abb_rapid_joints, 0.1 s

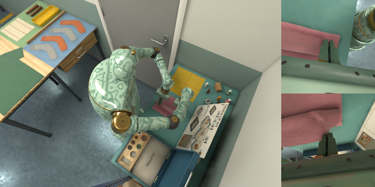R joints 78 0 -98 60 133 -136 58, 437 -71 71, -31 -45 -84, 83 -55 -1, 2. L joints 58 34 -82 112 105 -78 -32, 304 20 71, -32 -48 -82, -83 55 0, 2. Torso joints 353. Base. Camera 216 -474 1288, -5 44 -90, 100 -1 -6
T_ROB_R: MoveAbsJ [77.8,-0.2,-98.4,60.3,133.4,-135.8,58.0], vmax, fine, tool0;
T_ROB_R: g_MoveTo 2.2;
T_ROB_L: MoveAbsJ [57.7,34.2,-81.8,111.8,105.5,-77.7,-32.2], vmax, fine, tool0;
T_ROB_L: g_MoveTo 2.4;
Set_torso [353.3];
Set_base [0.0,0.0,0.0];

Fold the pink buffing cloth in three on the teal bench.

T_ROB_R: MoveAbsJ [80.2,3.9,-98.9,68.2,136.2,-136.4,62.0], vmax, fine, tool0;
T_ROB_R: g_MoveTo 0.0;
T_ROB_L: MoveAbsJ [58.6,33.5,-81.5,113.3,107.3,-77.8,-30.5], vmax, fine, tool0;
T_ROB_L: g_MoveTo 0.0;
Set_base [0.1,-0.1,0.0];
